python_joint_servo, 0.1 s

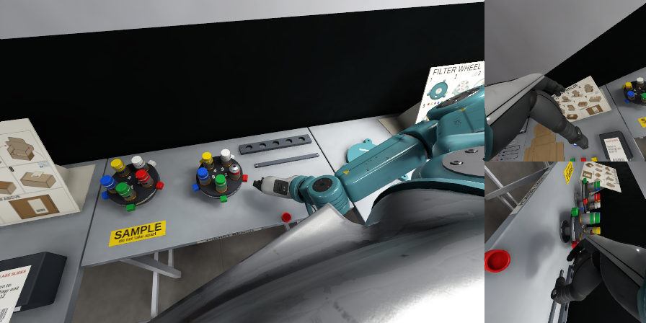R joints 51 75 -110 141 -25 -63 48, 305 -276 61, 42 -40 -81, 68 73 -1, 25, tips 16 19 106, 16 75 107, 6 44 74. L joints 108 58 -49 97 80 -112 33, 446 351 529, 0 0 -100, -100 0 0, 96, tips 15 12 123, 21 -106 124, 4 -106 125. Torso joints 392. Base. Head -31 54. Camera 105 -38 589, 50 -31 -81, -52 -85 0
right.servo_j([0.888, 1.303, -1.922, 2.469, -0.431, -1.097, 0.843])
right.gripper.move(0.025)
right.move_thumb(0.016, 0.019, 0.106)
right.move_index(0.016, 0.075, 0.107)
right.move_middle(0.006, 0.044, 0.074)
left.servo_j([1.881, 1.005, -0.856, 1.689, 1.392, -1.956, 0.574])
left.gripper.move(0.096)
left.move_thumb(0.015, 0.012, 0.123)
left.move_index(0.021, -0.106, 0.124)
left.move_middle(0.004, -0.106, 0.125)
torso.move(0.392)
base.move(0.000, 0.000, 0.000)
head.move(-0.546, 0.939)

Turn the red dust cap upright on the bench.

right.servo_j([0.696, 1.247, -2.008, 2.455, -0.774, -1.257, 0.866])
right.gripper.move(0.023)
right.move_thumb(0.016, 0.020, 0.106)
right.move_index(0.016, 0.072, 0.107)
head.move(-0.543, 0.938)
